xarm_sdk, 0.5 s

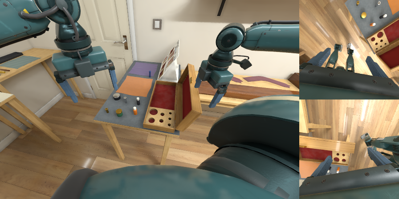R 286 -403 296, 0 0 -100, -94 35 0, 110. L 415 -28 371, 0 0 -100, 0 -100 0, 110. Base. Camera 100 -41 593, 63 -36 -69, -50 -87 0
right.set_servo_cartesian([285.6, -402.7, 295.8, -179.8, 0.0, -110.5])
right.set_gripper_position(850)
left.set_servo_cartesian([415.3, -28.4, 371.4, -180.0, -0.1, 0.0])
left.set_gripper_position(850)
base.move(0.0, 0.0, 0.0)

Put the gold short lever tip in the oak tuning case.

right.set_servo_cartesian([286.0, -402.4, 295.8, -179.8, 0.0, -110.5])
left.set_servo_cartesian([415.7, -28.0, 371.2, -180.0, 0.0, 0.0])
base.move(122.2, 79.1, 13.4)
